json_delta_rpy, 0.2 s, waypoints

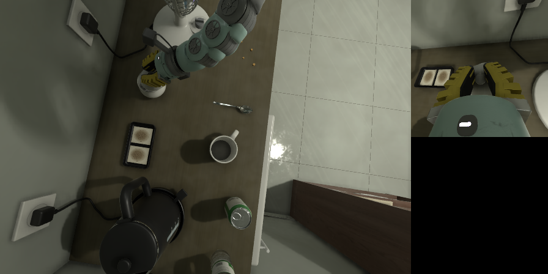R 410 299 128, 83 13 -54, 14 -99 -4, 16. Camera 219 500 589, 1 -10 -99, -99 -15 0

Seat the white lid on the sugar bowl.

{"arm": {"position": {"x": 20.7, "y": 2.9, "z": -7.4}, "rotation": {"roll": 3.4, "pitch": -2.2, "yaw": 0.0}, "grip": 0.03}}
